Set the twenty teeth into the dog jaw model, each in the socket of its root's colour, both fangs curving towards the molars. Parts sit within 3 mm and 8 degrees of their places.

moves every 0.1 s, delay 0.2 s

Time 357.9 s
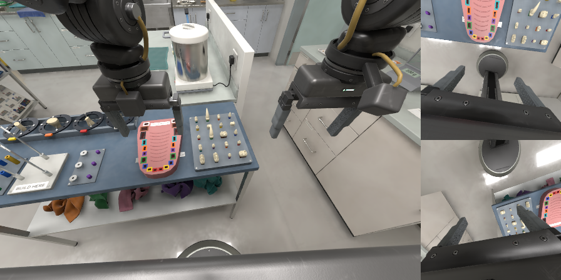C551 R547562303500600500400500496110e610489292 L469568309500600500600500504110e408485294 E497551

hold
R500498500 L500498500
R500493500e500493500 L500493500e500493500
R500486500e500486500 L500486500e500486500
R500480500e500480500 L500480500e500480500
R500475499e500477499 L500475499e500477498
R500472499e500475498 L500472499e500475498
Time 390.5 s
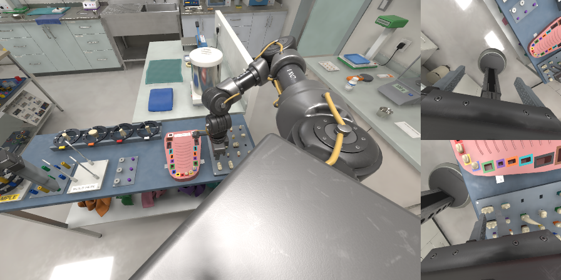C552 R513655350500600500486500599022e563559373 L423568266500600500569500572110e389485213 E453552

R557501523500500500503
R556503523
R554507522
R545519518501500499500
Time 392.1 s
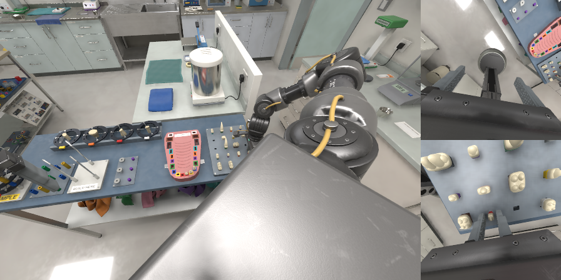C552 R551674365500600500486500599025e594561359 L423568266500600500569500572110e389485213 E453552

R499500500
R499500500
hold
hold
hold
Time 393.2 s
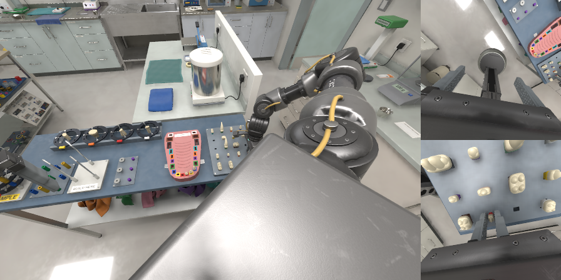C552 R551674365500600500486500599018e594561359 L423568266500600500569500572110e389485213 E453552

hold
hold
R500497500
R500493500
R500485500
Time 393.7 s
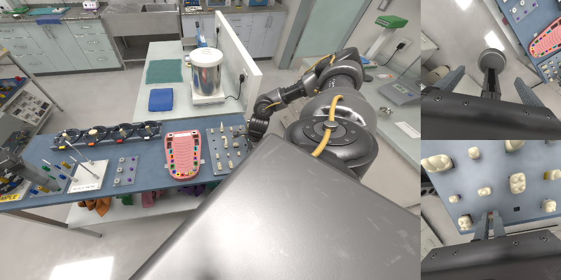C552 R551674365500600500486500599011e594561359 L423568266500600500569500572110e389485213 E453552

R500476500
R495467498
R488460495
R475463490
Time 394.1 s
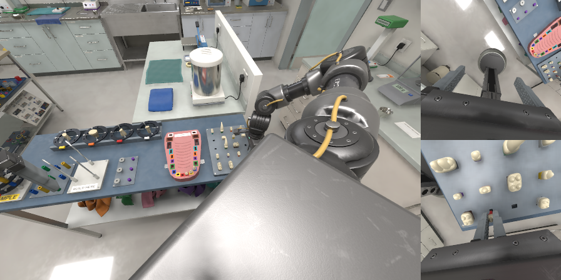C552 R551667365500600500486500599011e598558357 L423568266500600500569500572110e389485212 E453552

R461475485e474497520
R450488481
R446495481
R445499479
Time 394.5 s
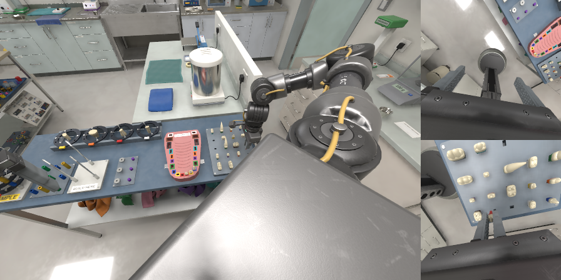C552 R539654360500600501486499599011e589556363 L422567266500600500569500572110e389485213 E453552

R445500478
R445500478e432503521
R446500478e431501516
R446500479e431502510
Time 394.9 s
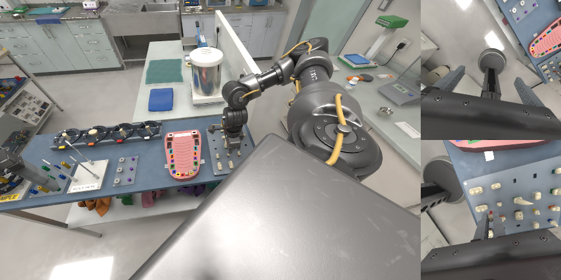C552 R517654352500600500486500599011e564558373 L423568266500600500569500572110e389485212 E453552

R446500479e431503504
R445500479e434502500
R446500479e436502495
R448500479e440503491
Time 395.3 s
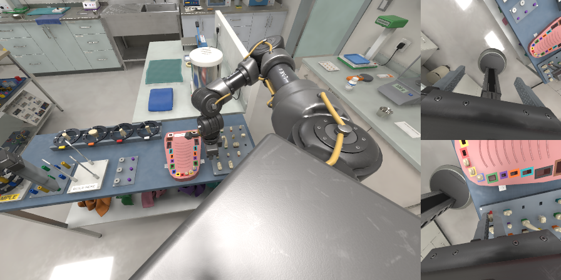C552 R495654344501600500486500599011e536559376 L423567266500600500569500572110e389485212 E453552

R452499481e448502489
R458504484e456504488
R468513487
R479519492
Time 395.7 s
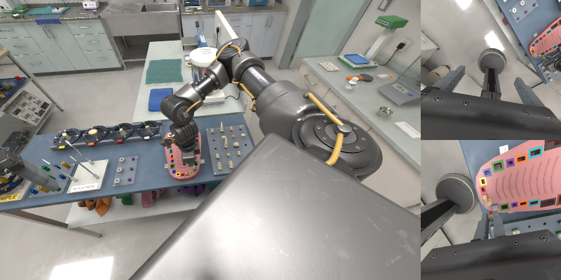C552 R475654336501600500486500599011e513560371 L423568266500600500569500572110e389485213 E453552

R490520497
R498518499
R501513500
R501508500
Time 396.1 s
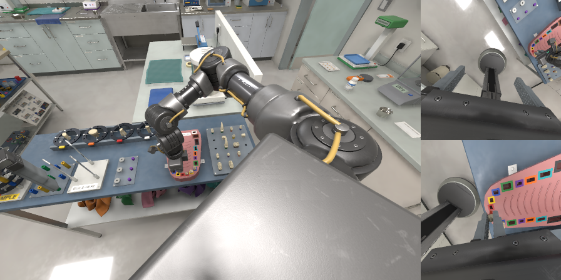C552 R467661333501600500486500599011e507566369 L423567266500600500569500572110e390485212 E453552

hold
hold
hold
hold
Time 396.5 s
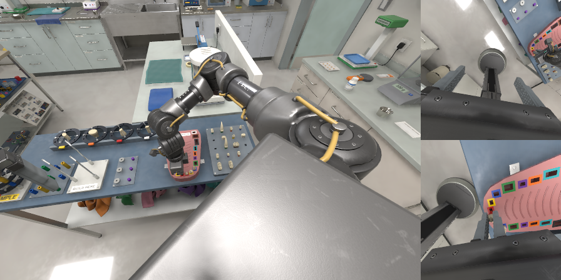C552 R467664333500600500486500599011e507567368 L423567266500600500569500572110e389485212 E453552

hold
hold
hold
R501500500
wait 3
R500504499
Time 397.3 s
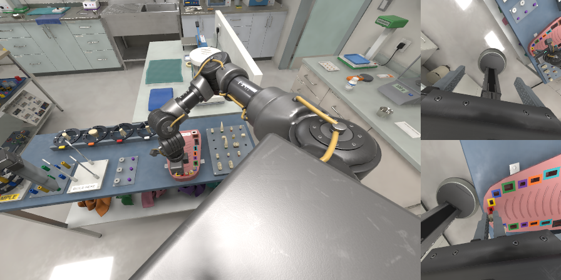C552 R467664333500600500486500599011e508567369 L423567266500600500569500572110e389485212 E453552

R500508499
R500513499
R500515500
R500514501
R501512500
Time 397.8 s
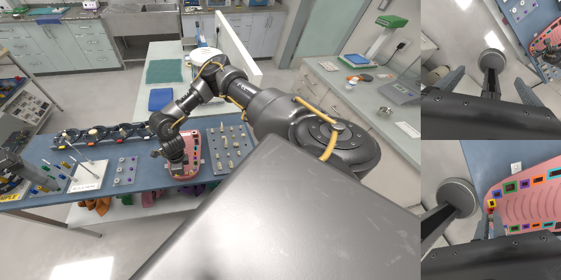C552 R467668333500600500486500599011e507571368 L423567266500600500569500572110e389485212 E453552

hold
hold
hold
R501501500500500500511
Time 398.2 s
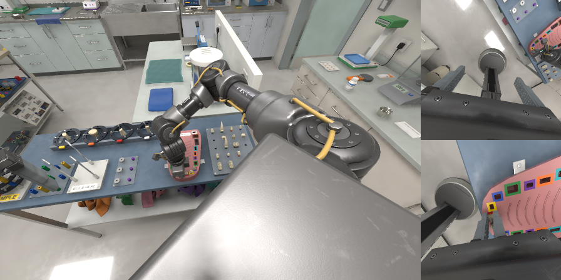C552 R467671333500600500486500599011e508573368 L423567266500600500569500572110e389485212 E453552

hold
hold
hold
R499493500
R500482500
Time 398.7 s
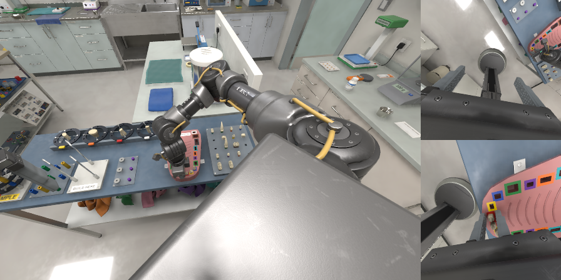C552 R467672333500600500486500599022e508573367 L423567266500600500569500572110e389485212 E453552

R505470505
R515462514
R528467525
R538481533e550479516
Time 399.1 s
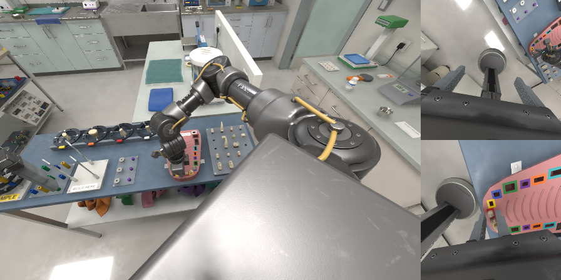C552 R469663334500600500486500599022e512566370 L423567266500600500569500572110e390485213 E453552

R544494539e557487513
R545499540
R546500541500500500503
R544500540
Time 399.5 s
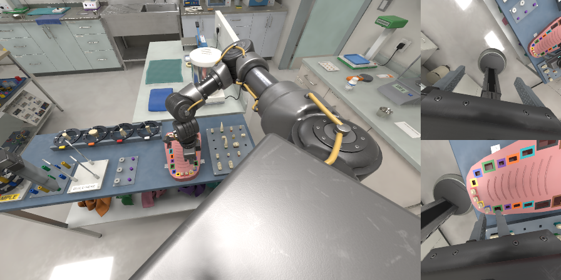C552 R484657348500600500486500599022e533560375 L423567266500600500569500572110e389485212 E453552

R545500540
R544500539
R545500540e547494492
R544500540e541493491
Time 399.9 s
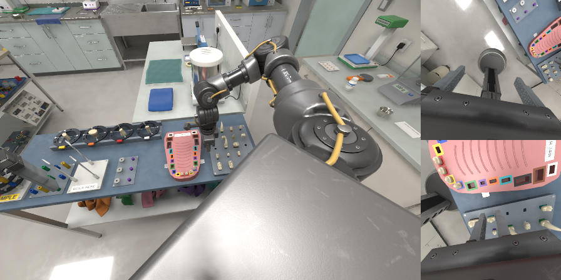C552 R502656364500600500486500599022e557558375 L423567266500600500569500572110e389485212 E453552

R545500541
R544501540
R541509536
R535523531
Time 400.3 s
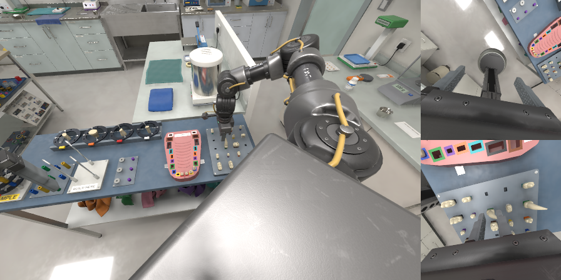C552 R520657380500600500486500599025e574556370 L423568266500600500569500572110e389485212 E453552

R524533521
R512535512
R503530504
R500521500
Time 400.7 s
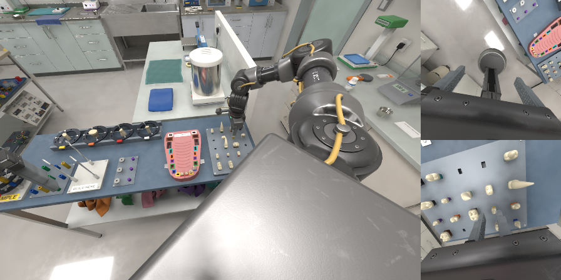C552 R533666391500600500486500599025e576560369 L422567266500600500569500572110e389485212 E453552

R500511499
R500504499
R500501499500500500500
hold
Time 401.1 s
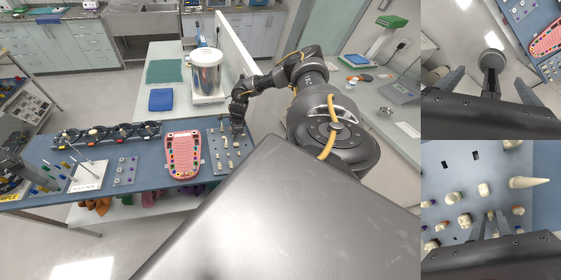C552 R533674391500600500486500599025e574563369 L423568266500600500569500572110e389485212 E453552

hold
hold
hold
R499499500
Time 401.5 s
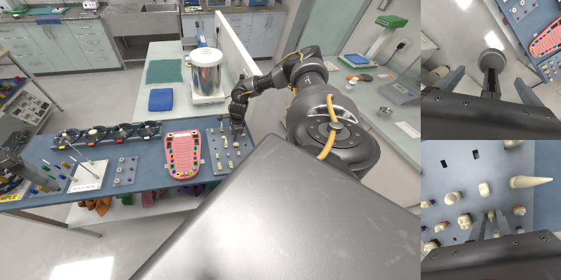C552 R533674391500600500486500599025e574563369 L423568266500600500569500572110e389485212 E453552

hold
hold
hold
R499500499500500500475
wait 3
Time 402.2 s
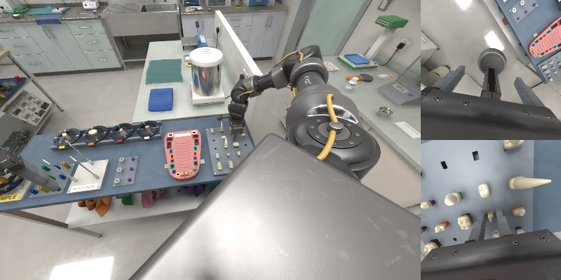C552 R533674391500600500486500599025e573563370 L423568266500600500569500572110e389485212 E453552

hold
hold
R501497500
R501492500
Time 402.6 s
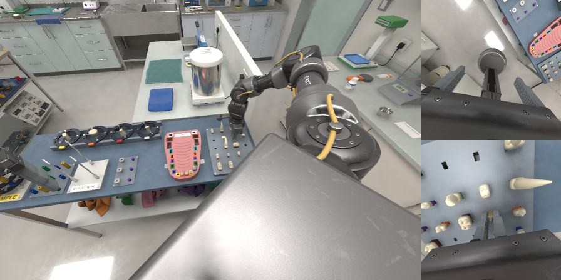C552 R533674391500600500486500599012e573563370 L423568266500600500569500572110e389485212 E453552

R500484500
R500475500
R496464497
R491456492e509481498
